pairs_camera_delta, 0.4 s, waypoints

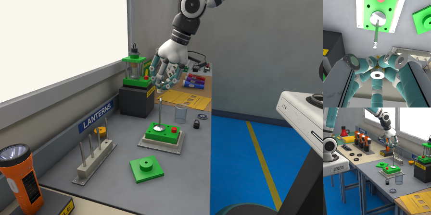R 0 -84 616, -36 81 47, -82 -2 -57, 18, tips 0 -15 147, 16 -5 147, 10 14 147, -10 14 147, -15 -5 147. Camera 428, 5 -90 -43

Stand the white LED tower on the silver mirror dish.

position x=-1 y=+82 z=+47 rotation rx=+0.7 ry=+1.8 rz=-2.6 grip=-15 thumb thumb_x=+0 thumb_y=+6 thumb_z=-3 index index_x=-7 index_y=+3 index_z=-4 middle middle_x=-5 middle_y=-6 middle_z=-4 ring ring_x=+4 ring_y=-7 ring_z=-3 little little_x=+6 little_y=+2 little_z=-3
